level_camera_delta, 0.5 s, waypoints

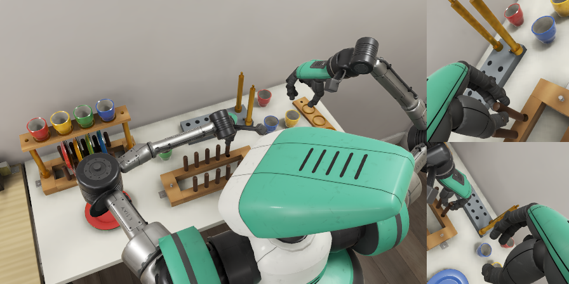R 249 782 741, 0 100 0, -78 0 62, 36, tips 15 22 124, 24 72 125, 7 72 125, -10 40 66, -22 39 59. L 64 992 762, 0 100 0, -12 0 -99, 5, tips 14 -37 124, 25 -57 126, 6 -58 125, -10 -42 56, -22 -42 51. Base. Camera 1946, 1 80 60, 100 -2 0

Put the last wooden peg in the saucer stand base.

R500500500t500500500r500500500l500500500 L504505499500500500495t502490497i498507498m500503499r500500500l501501501 B500500500
